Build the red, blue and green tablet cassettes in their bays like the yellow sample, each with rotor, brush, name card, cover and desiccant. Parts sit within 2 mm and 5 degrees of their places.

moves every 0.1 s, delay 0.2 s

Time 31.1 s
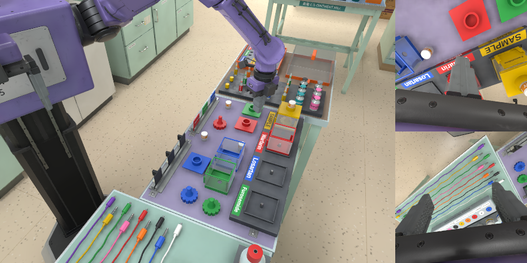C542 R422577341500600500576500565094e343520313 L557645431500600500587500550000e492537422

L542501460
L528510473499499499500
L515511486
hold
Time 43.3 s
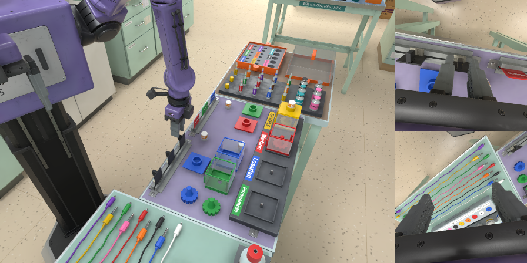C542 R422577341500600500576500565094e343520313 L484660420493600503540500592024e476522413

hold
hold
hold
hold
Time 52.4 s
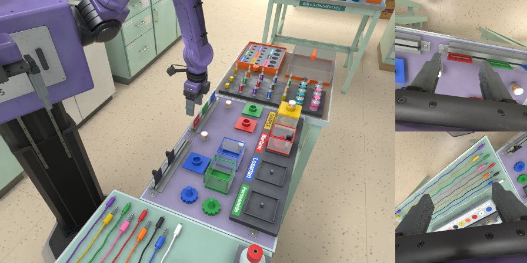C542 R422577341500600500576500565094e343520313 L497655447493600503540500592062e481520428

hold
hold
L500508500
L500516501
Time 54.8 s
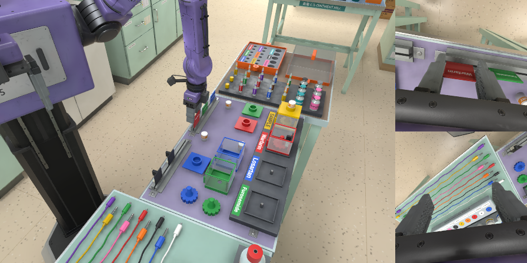C542 R422577341500600500576500565094e343520313 L498660447493600503540500592049e485524430

L566478472504500498500e488514446
L573489469504501499500
L576496468504501498500
L576499468504501498500
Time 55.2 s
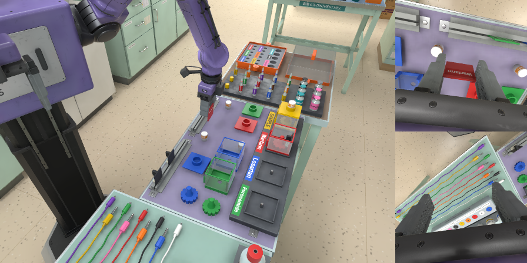C542 R422577341500600500576500565094e343520313 L515651440495600506540496592049e479526414

L576500468504501498500
L576500468504500498500e518541485
L574500469504500498500e520544490
L569500472503500498500e520543495
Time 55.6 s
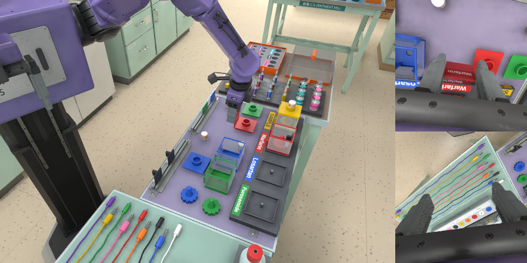C542 R422577341500600500576500565094e343520313 L537651431496599510541492591049e484536406

L557501477503500498500e518537500
L542500483e514528503
L526500490
hold
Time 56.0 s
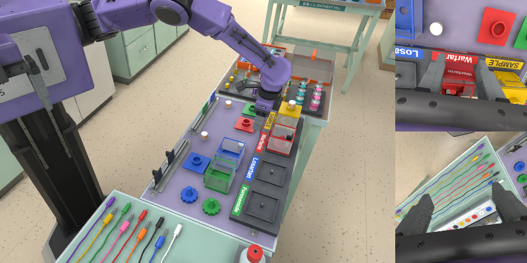C542 R422577341500600500576500565094e343520313 L556651423497599514540488591049e489548405

hold
hold
hold
hold
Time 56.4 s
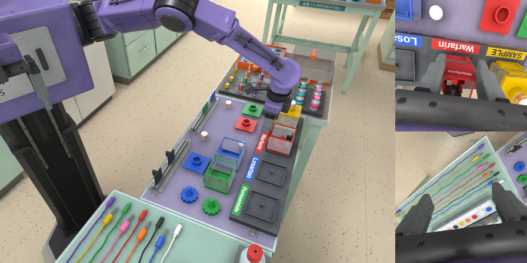C542 R422577341500600500576500565094e343520313 L559651422498599514540488591049e490551406

L502503499500501500500
L503505498
L503507498
L501507498
L500506498
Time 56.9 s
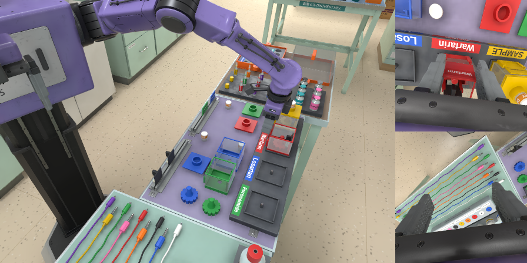C542 R422577341500600500576500565094e343520313 L560652421498599514541488590049e491552406

L499505498
L499505498
L499505499
L500508501497500501500
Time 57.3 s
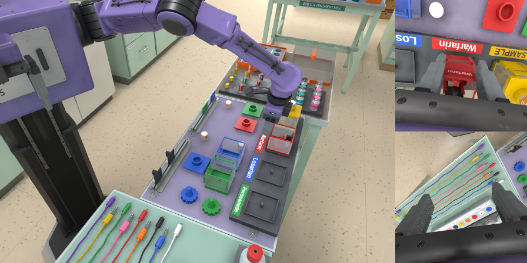C542 R422577341500600500576500565094e343520313 L560654421498599514541488590049e491553406

L501510502494500503500
L501512503491500504500
L501513503490500504500
L501512502492500503500
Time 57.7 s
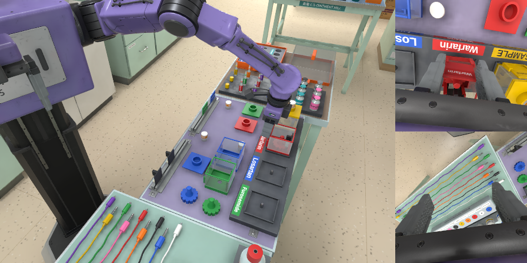C542 R422577341500600500576500565094e343520313 L560656421496599510541492591049e493554409

L501510501
L500507500
hold
hold
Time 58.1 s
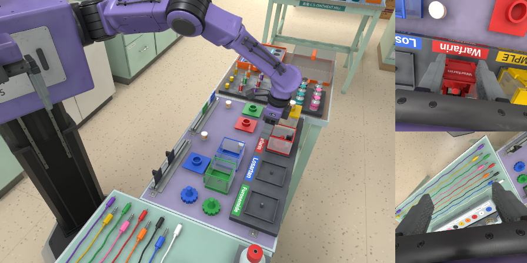C542 R422577341500600500576500565094e343520313 L560660421493600503541500591049e496556413

L500501500
hold
hold
L500501500500500500510
hold
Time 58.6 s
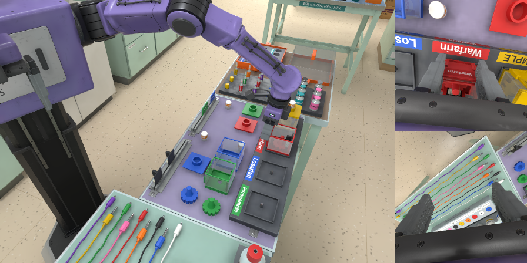C542 R422577341500600500576500565094e343520313 L560660421493600503541500591049e496556413

hold
hold
L500499500
L500493500
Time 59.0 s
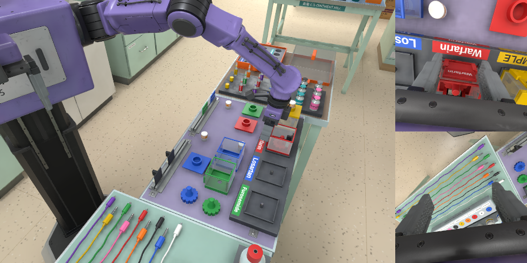C542 R422577341500600500576500565094e343520313 L560660421493600503541500591059e496556413

L500486501
L498475504
L495468510500500500507
L488477524500500499500e493473503
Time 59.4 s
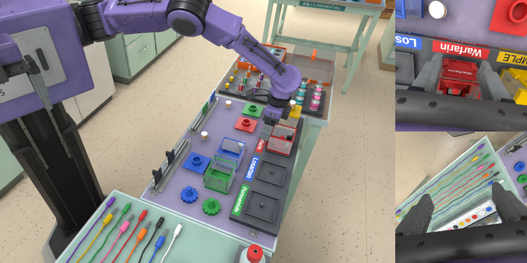C542 R422577341500600500576500565094e343520313 L560658421493600503541500591059e495554413

L482491539499499497500e495476508
L477508552498499496500
L475519557498499496500
L475524555498499496500
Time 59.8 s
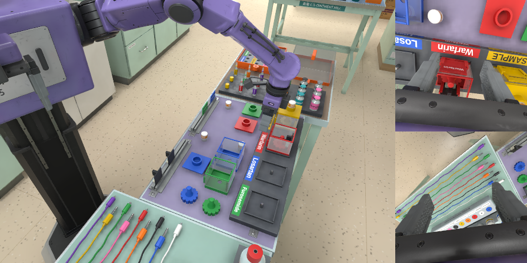C542 R422577341500600500576500565094e343520313 L557652428495600502541500591066e494546415

L477526549499500496500
L482523537
L488519525500500498500
L493513513
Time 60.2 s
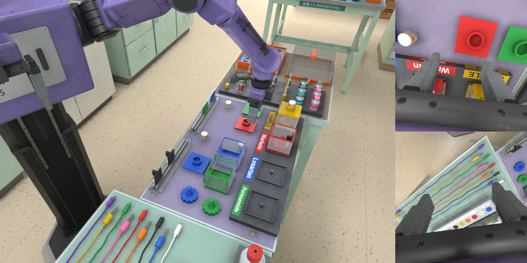C542 R422577341500600500576500565094e343520313 L550659444499600500540500592066e496544423

hold
L499503502
hold
hold
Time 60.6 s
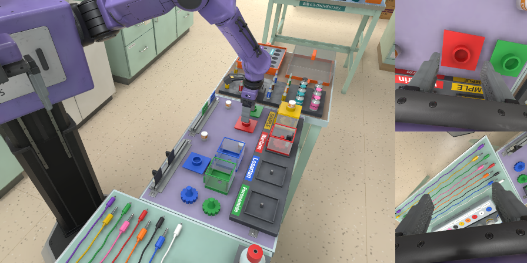C542 R422577341500600500576500565094e343520313 L548663449500600500540500592066e497545425

L500506500500500500480
L500512500
L500521500e506516500
L500525500
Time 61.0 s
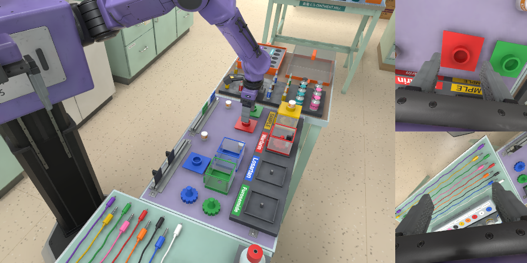C542 R422577341500600500576500565094e343520313 L548664449500600500540500592046e497546426

L500524500
L500519500
L499512500
hold
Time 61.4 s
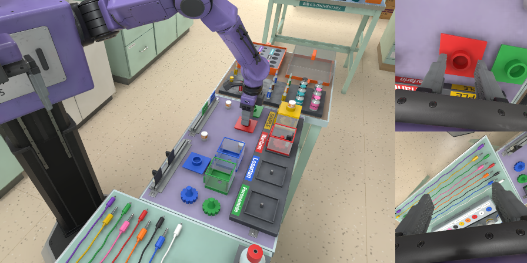C542 R422577341500600500576500565094e343520313 L548670449500600500540500591046e499552426

hold
hold
hold
L500500500500500501460
